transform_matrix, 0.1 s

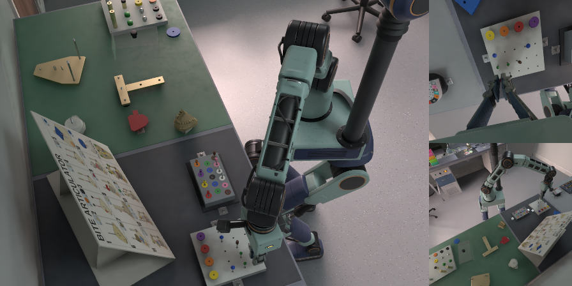R 232 524 68, 0 0 -100, 30 -95 0, 6. Base. Camera 325 976 1138, 0 -60 -80, -100 1 -1
matrix: 0.954 0.300 0.005 0.232 0.300 -0.954 0.005 0.524 0.006 -0.003 -1.000 0.068; gripper: 0.006
base: 0.000 0.000 0.000

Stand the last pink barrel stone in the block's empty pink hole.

matrix: 0.954 0.300 0.004 0.232 0.300 -0.954 0.005 0.524 0.006 -0.004 -1.000 0.096; gripper: 0.004
